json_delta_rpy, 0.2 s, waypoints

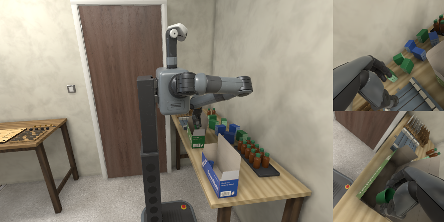R 248 122 1015, 8 -36 -93, 13 93 -35, 30, tips 16 23 124, 26 69 125, 6 69 125, -14 62 121. L 299 477 1148, 0 0 -100, -100 9 0, 46, tips 17 -15 123, 26 -78 125, 6 -77 124, -15 -78 121. Base. Camera -105 -1011 1535, 11 94 -32, 99 -12 -3

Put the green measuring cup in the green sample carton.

{"right": {"position": {"x": 2.5, "y": 3.8, "z": -8.1}, "rotation": {"roll": 0.1, "pitch": 0.5, "yaw": -0.5}, "grip": 0.16, "thumb": {"thumb_x": 0.7, "thumb_y": 9.9, "thumb_z": -1.9}, "index": {"index_x": -0.9, "index_y": -6.0, "index_z": -1.2}, "middle": {"middle_x": 0.0, "middle_y": -3.9, "middle_z": -1.2}, "ring": {"ring_x": -0.3, "ring_y": -0.1, "ring_z": 0.0}}, "left": {"position": {"x": 0.0, "y": -0.1, "z": 0.0}, "thumb": {"thumb_x": 0.1, "thumb_y": 0.1, "thumb_z": 0.0}, "index": {"index_x": 0.0, "index_y": -0.6, "index_z": 0.0}, "ring": {"ring_x": 0.0, "ring_y": 0.3, "ring_z": 0.0}}}
